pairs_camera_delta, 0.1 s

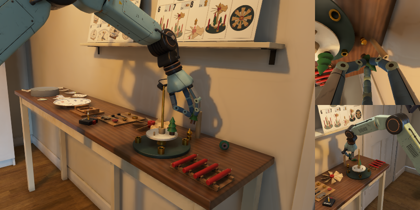R 118 24 806, 41 89 21, 88 -45 18, 11, tips 0 -12 145, 13 6 147, -13 7 146. Base. Camera 305, 4 -97 -22

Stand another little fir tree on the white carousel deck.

position x=-30 y=-2 z=+12 rotation rx=-0.2 ry=+12.0 rz=+0.3 grip=-11 index index_x=-10 index_y=-2 index_z=-4 middle middle_x=+10 middle_y=-1 middle_z=-4 | base forward=+0 left=+0 turn_left=+0.0
